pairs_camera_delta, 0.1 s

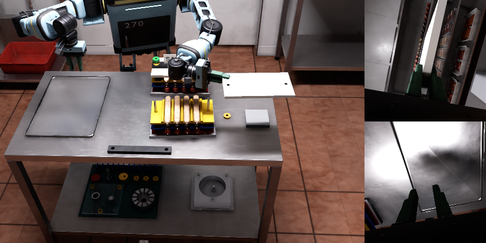R -450 -228 1728, 3 72 69, -100 -2 7, 28. L 173 -166 1588, 94 22 -26, 2 73 68, 12. Base. Camera 1228, -3 -73 -69

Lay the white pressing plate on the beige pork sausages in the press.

R: position x=+0 y=+0 z=+0 | L: position x=+0 y=-1 z=-1 rotation rx=-0.4 ry=+0.6 rz=-0.7 grip=-12 | base forward=-16 left=-35 turn_left=-0.1
